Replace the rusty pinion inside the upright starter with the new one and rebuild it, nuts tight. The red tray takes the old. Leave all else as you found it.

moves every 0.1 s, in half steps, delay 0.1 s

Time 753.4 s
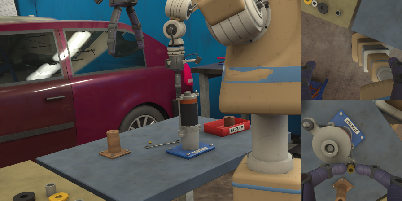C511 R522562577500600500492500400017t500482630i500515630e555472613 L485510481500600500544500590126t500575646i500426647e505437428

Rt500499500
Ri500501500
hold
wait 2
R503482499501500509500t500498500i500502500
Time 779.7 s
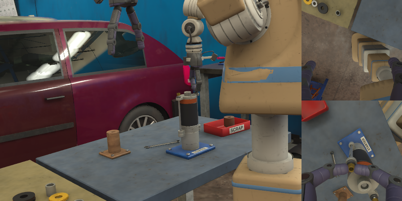C511 R539562592500600500497500400006t500487629i500510630e573472628 L485510481500600500544500590126t500575646i500426647e505437428

hold
R503498499
Rt500502500i500497499
Rt500501500i500499500
Rt500499500i500501500
Rt500497500i500503500
Rt500495500i500505500
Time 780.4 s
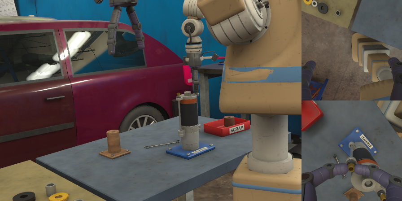C511 R539562592500600500493500400010t500486630i500512630e573472628 L485510481500600500544500590126t500575646i500426647e505437428

Rt500494500i500507500
Rt500496500
hold
hold
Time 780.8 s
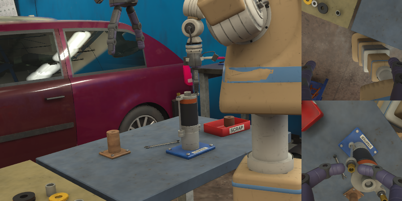C511 R539562592500600500493500400021t500480630i500518630e573472628 L485510481500600500544500590126t500575646i500426647e505437428

hold
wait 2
R503482499
R503466499
R503460499e515466493
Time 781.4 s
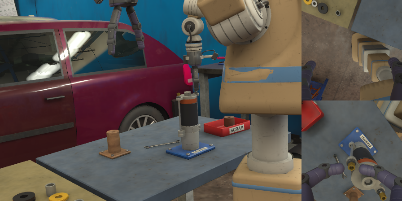C511 R539559592500600500493500400022t500480630i500519630e574470627 L485510482500600500544500590126t500575646i500426647e505437428

R503462499e515460486
R501474498e510474491
Re501492496
hold
